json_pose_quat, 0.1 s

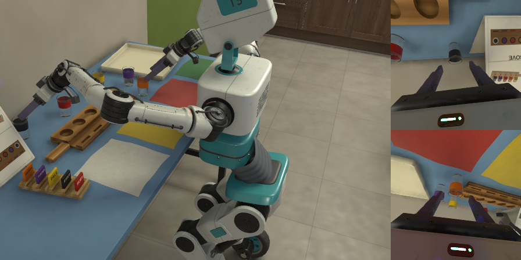R 478 -199 114, 69 15 -71, -20 98 0, 84. L 723 306 135, 70 11 -71, -16 99 0, 84. Base. Camera -295 1360 961, 28 -79 -55, -93 -36 4
{"right": {"position": [0.478, -0.199, 0.114], "rotation": [0.380, -0.095, 0.919, 0.040], "gripper": 0.084}, "left": {"position": [0.723, 0.306, 0.135], "rotation": [0.381, -0.074, 0.921, 0.028], "gripper": 0.084}, "base": [0.000, 0.000, 0.000]}

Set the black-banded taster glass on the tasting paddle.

{"left": {"position": [0.738, 0.307, 0.109], "rotation": [0.380, -0.073, 0.922, 0.031]}}
